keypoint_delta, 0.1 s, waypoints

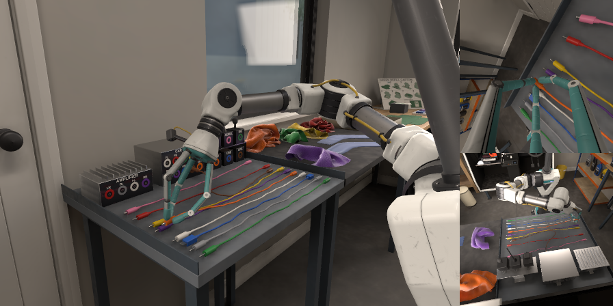R -130 312 626, -39 81 -43, 53 58 62, 9, tips 0 -9 199, 11 6 199, -11 5 199. Base. Camera 357, 0 26 97, 100 0 0

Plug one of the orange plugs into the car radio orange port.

R475491476503501502497495494t500501499i496499499m504500499 B500500500
